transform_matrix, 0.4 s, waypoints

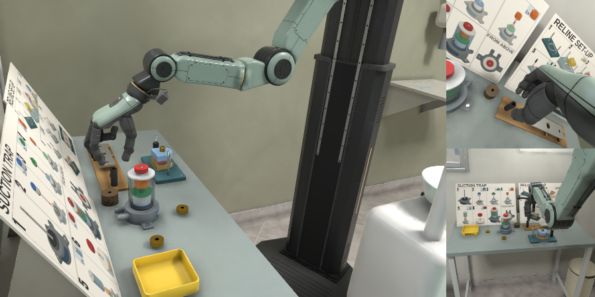R 704 -250 913, -1 0 -100, 87 -50 -1, 40, tips 19 27 149, 31 86 150, 8 86 150, -13 49 79. Base. Camera 1211 528 1325, -71 -59 -38, -65 75 7
matrix: 0.495 0.869 -0.008 0.704 0.869 -0.495 0.000 -0.250 -0.004 -0.007 -1.000 0.913; gripper: 0.040; thumb: 0.019 0.027 0.149; index: 0.031 0.086 0.150; middle: 0.008 0.086 0.150; ring: -0.013 0.049 0.079
base: 0.000 0.000 0.000

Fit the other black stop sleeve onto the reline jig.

matrix: 0.500 0.866 0.000 0.704 0.866 -0.500 -0.001 -0.250 -0.001 0.001 -1.000 0.904; thumb: 0.019 0.028 0.149; index: 0.031 0.084 0.150; middle: 0.008 0.085 0.150
